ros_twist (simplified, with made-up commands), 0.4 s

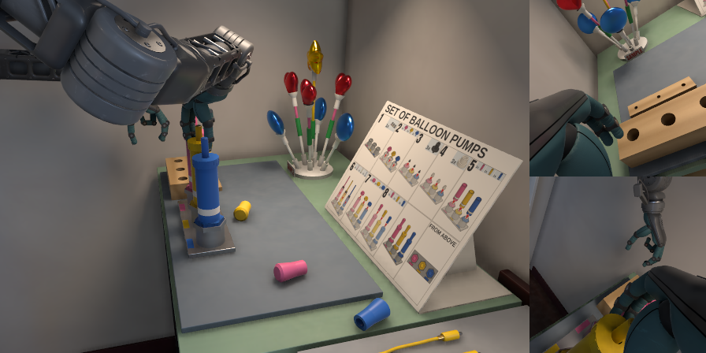R 398 28 976, 0 1 -100, -36 93 0, 45, tips 14 16 124, 24 76 125, 7 76 125, -10 41 56. L 297 353 895, -1 -1 -100, -98 -18 1, 61, tips 15 -9 125, 23 -84 126, 6 -85 126, -10 -40 66. Base. Camera 281 -913 1285, 25 89 -38, 96 -27 -1

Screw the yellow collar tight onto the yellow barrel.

right_twist: {linear: {x: 0.002, y: -0.001, z: -0.001}, angular: {x: 0.02, y: 0.02, z: -1.82}}
right_gripper: {position: 0.030}
right_thumb: {thumb_x: 0.000, thumb_y: 0.000, thumb_z: 0.000}
right_index: {index_x: 0.000, index_y: 0.000, index_z: 0.000}
right_middle: {middle_x: 0.000, middle_y: 0.000, middle_z: 0.000}
right_ring: {ring_x: 0.000, ring_y: 0.000, ring_z: 0.000}
left_twist: {linear: {x: 0.000, y: 0.000, z: 0.000}, angular: {x: 0.00, y: 0.00, z: 0.00}}
left_gripper: {position: 0.061}
left_thumb: {thumb_x: 0.000, thumb_y: 0.000, thumb_z: 0.000}
left_index: {index_x: 0.000, index_y: 0.000, index_z: 0.000}
left_middle: {middle_x: 0.000, middle_y: 0.000, middle_z: 0.000}
left_ring: {ring_x: 0.000, ring_y: 0.000, ring_z: 0.000}
cmd_vel: {linear: {x: 0.000, y: 0.000}, angular: {z: 0.000}}
